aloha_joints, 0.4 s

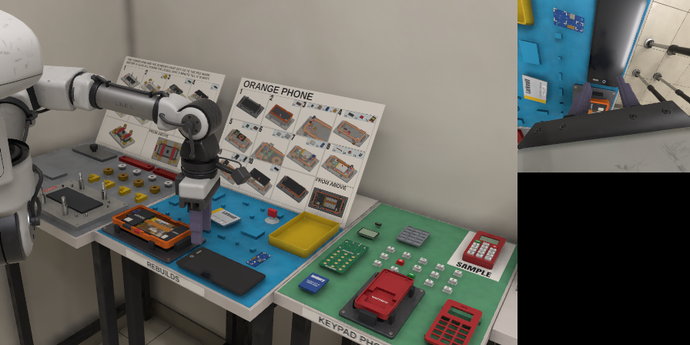R joints -57 108 83 129 -108 -83 -7, 595 -65 73, 0 -1 -100, -91 -43 1, 46. Torso joints 553. Base. Camera -25 -634 550, 75 53 -39, 59 -81 3
[-0.999, 1.885, 1.457, 2.258, -1.892, -1.452, -0.127, 0.42, 0.553, 0.000, 0.000, 0.000]

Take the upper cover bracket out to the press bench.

[-1.146, 1.871, 1.451, 2.262, -1.887, -1.469, -0.291, 0.42, 0.554, 0.000, 0.000, 0.000]
